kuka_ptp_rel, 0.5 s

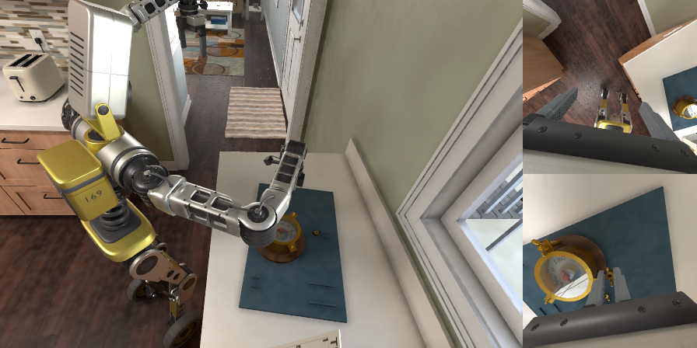R joints 100 76 -98 99 -87 92 -95, 414 -409 128, 0 0 -100, 88 47 0, 14. L joints 141 6 -132 35 -35 115 -158, 487 154 465, 0 0 -100, 0 -100 0, 110. Torso joints 459. Base. Camera -151 -737 846, 56 45 -69, 67 -74 6

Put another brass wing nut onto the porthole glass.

R: PTP_REL {A1 -0.61, A2 4.35, A3 3.32, A4 -3.32, A5 -0.85, A6 3.01, A7 -48.65}
R: GRIP(6.6)
L: PTP_REL {A1 -0.06, A2 -0.06, A3 -0.01, A4 -0.14, A5 -0.01, A6 0.04, A7 -0.05}
